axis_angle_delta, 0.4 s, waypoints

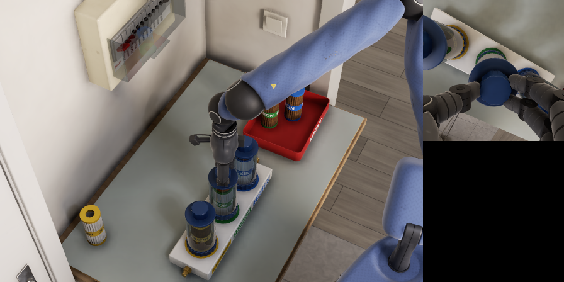R 567 74 1089, 4 -2 -100, 80 -60 5, 32, tips 0 -27 176, 15 29 178, -15 25 177. Camera -287 648 2472, 54 -34 -77, -55 -84 -1

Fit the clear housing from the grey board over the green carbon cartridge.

position: 0.2 0.3 -0.2; rotation: 0.02 -0.01 -1.00 31.4; gripper: 1.7; thumb: 0.0 2.7 -1.1; index: 0.0 -2.4 -0.8; middle: 0.0 -1.9 -0.7
